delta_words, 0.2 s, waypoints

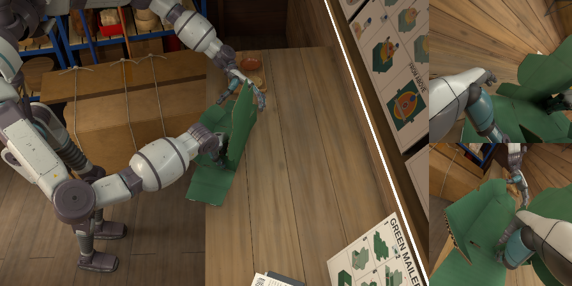R -33 1252 1084, 21 97 -10, 35 2 94, 0, tips 19 39 152, 26 58 152, 10 56 73. L 39 1232 1367, -23 49 -84, -97 0 26, 119, tips 21 31 141, 30 -148 142, 6 -148 143. Base. Camera 1278, -4 73 68, 100 5 0

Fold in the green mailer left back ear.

R left 5 down 28 near 2 tipaway 2 ccw 1 tipleft 2t506532488i505475486m500500506 L left 3 down 4 near 24 cw 1t500500500i500500500m500500500 B500500500
